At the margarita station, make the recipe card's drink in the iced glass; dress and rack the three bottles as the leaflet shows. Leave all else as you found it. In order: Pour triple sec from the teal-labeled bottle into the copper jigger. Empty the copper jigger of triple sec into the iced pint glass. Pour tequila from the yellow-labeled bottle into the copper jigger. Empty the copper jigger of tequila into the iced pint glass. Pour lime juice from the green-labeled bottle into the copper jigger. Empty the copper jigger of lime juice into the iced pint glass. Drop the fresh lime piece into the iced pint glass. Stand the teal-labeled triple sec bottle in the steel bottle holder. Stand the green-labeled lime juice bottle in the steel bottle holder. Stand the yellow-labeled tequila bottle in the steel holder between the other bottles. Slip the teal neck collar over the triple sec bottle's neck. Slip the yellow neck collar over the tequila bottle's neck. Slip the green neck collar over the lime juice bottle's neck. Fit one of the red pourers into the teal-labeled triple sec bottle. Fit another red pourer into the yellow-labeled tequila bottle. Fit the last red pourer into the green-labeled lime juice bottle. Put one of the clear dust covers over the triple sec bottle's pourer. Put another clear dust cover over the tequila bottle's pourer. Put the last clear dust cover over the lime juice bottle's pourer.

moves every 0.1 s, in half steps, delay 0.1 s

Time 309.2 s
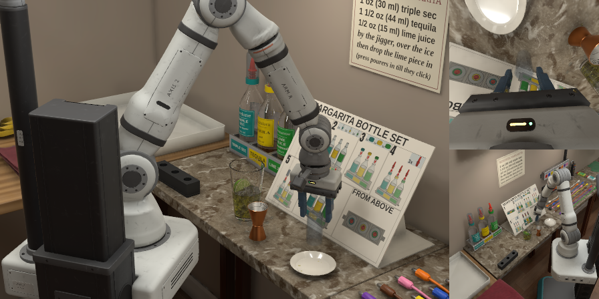C523 R554699625507598516410500544052e497565606

R500508498
hold
R500498500500500500497
R500500500498500500496
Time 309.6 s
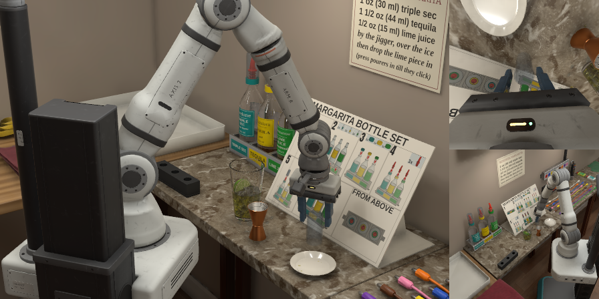C523 R554701625507598516410500544052e500567606

hold
R500500502500500500500
hold
hold
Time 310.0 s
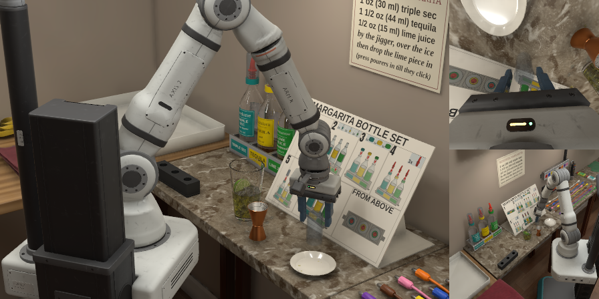C523 R554701625507598516410500544052e500567607

hold
R500500500500500500497
hold
R500500500500500500497
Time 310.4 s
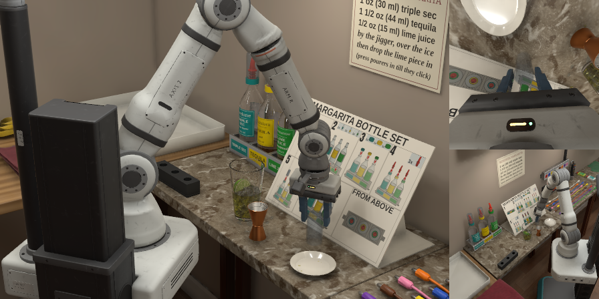C523 R554701625507598516410500543045e500567607

hold
R500498500500500500497
hold
R500500500500500500497
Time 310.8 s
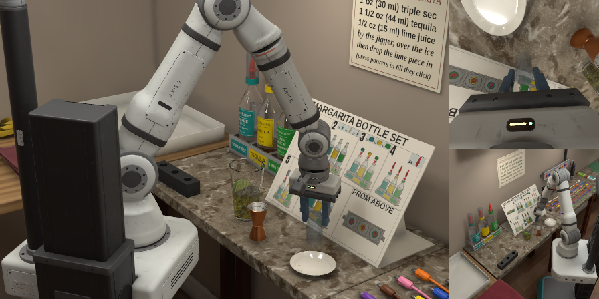C523 R554701625507598516410500543039e500567607

hold
hold
hold
hold
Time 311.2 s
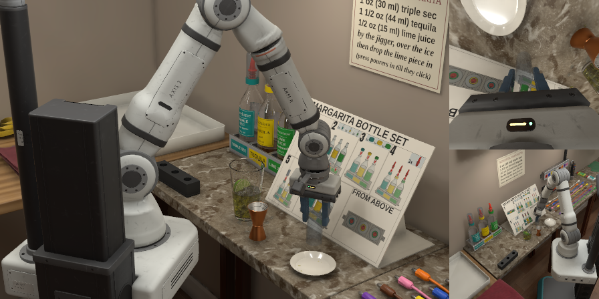C523 R554701625507598516410500543038e500567607

hold
hold
R500482500
R500460508
